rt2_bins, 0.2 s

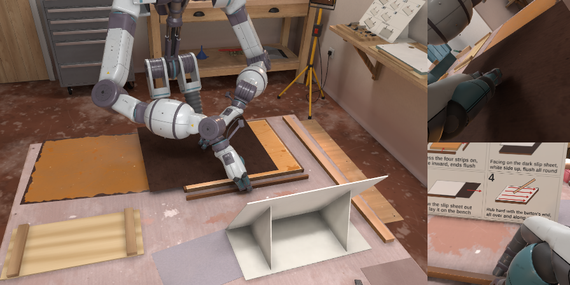R 808 -34 781, 9 46 -88, 95 -30 -6, 0, tips 22 45 153, 24 70 155, 9 56 78. L 476 21 741, 18 -12 -98, -36 92 -18, 35, tips 72 -128 91, 38 -177 119, 6 -190 125. Base. Camera 1664 -586 1678, -74 35 -57, 42 91 2

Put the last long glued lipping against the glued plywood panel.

0 128 129 126 128 128 128 255 128 128 128 128 128 128 128 128 128 128 128 128 128 128 128 211 128 128 128 128 128 128 128 128 128 128 128 128
